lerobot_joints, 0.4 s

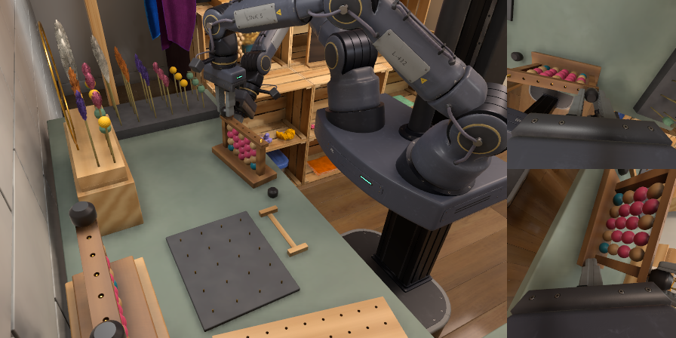R joints 97 54 67 132 -76 15 -112, 377 -275 35, 55 46 -70, 53 45 72, 0. L joints -54 70 0 54 -13 73 77, 403 -256 135, 1 0 -100, 30 -95 0, 25. Torso joints 481. Base. Camera 737 580 612, -36 -72 -60, -90 44 1
{"right_j1.pos": 96.8, "right_j2.pos": 53.5, "right_j3.pos": 66.6, "right_j4.pos": 131.6, "right_j5.pos": -76.4, "right_j6.pos": 15.1, "right_j7.pos": -112.4, "right_grip.pos": 0, "left_j1.pos": -53.6, "left_j2.pos": 69.7, "left_j3.pos": 0.4, "left_j4.pos": 53.9, "left_j5.pos": -13.0, "left_j6.pos": 73.1, "left_j7.pos": 76.7, "left_grip.pos": 22, "t1.pos": 480.7, "forward.pos": 0.0, "left.pos": 0.0, "turn_left.pos": 0.0}

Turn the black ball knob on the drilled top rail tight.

{"right_j1.pos": 96.0, "right_j2.pos": 53.4, "right_j3.pos": 65.5, "right_j4.pos": 131.4, "right_j5.pos": -77.2, "right_j6.pos": 14.9, "right_j7.pos": -111.6, "right_grip.pos": 0, "left_j1.pos": -49.0, "left_j2.pos": 70.1, "left_j3.pos": 10.8, "left_j4.pos": 54.0, "left_j5.pos": -22.6, "left_j6.pos": 74.3, "left_j7.pos": 30.1, "left_grip.pos": 18, "t1.pos": 480.4, "forward.pos": -0.1, "left.pos": 0.0, "turn_left.pos": 0.0}
